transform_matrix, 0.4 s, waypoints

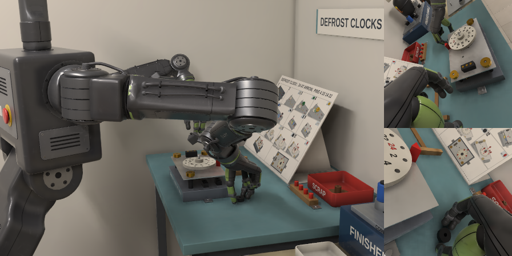R 486 -145 15, 1 1 -100, 98 18 1, 30, tips 15 24 124, 23 69 125, 6 69 125, -10 40 66, -21 39 60. L 567 192 130, 1 0 -100, 9 100 0, 47, tips 15 -16 124, 23 -78 126, 6 -78 125, -10 -41 66, -22 -39 60. Base. Camera -305 -1091 514, 54 80 -24, 82 -57 -3
right matrix: -0.176 0.984 0.011 0.486 0.984 0.176 0.006 -0.145 0.004 0.012 -1.000 0.015; gripper: 0.030; thumb: 0.015 0.024 0.124; index: 0.023 0.069 0.125; middle: 0.006 0.069 0.125; ring: -0.010 0.040 0.066; little: -0.021 0.039 0.060
left matrix: -0.996 0.089 0.009 0.567 0.089 0.996 0.001 0.192 -0.008 0.001 -1.000 0.130; gripper: 0.047; thumb: 0.015 -0.016 0.124; index: 0.023 -0.078 0.126; middle: 0.006 -0.078 0.125; ring: -0.010 -0.041 0.066; little: -0.022 -0.039 0.060
base: 0.000 0.000 0.000

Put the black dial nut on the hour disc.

right matrix: -0.197 0.980 0.007 0.486 0.980 0.197 0.006 -0.146 0.005 0.008 -1.000 0.014; gripper: 0.018; thumb: 0.015 0.030 0.124; index: 0.023 0.064 0.125; middle: 0.006 0.062 0.125; ring: -0.010 0.041 0.065
left matrix: -0.996 0.089 0.009 0.567 0.089 0.996 0.000 0.192 -0.009 0.001 -1.000 0.130; gripper: 0.048; index: 0.023 -0.079 0.126; ring: -0.010 -0.041 0.065
